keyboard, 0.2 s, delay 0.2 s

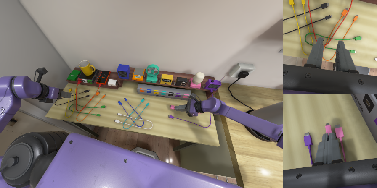R 236 640 298, -67 69 26, 35 0 94, 2. L -407 482 305, 7 90 43, 99 0 -16, 28. Base. Head 16 57. Camera 679, 0 84 54, 100 0 0

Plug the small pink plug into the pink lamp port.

R> f1 z21
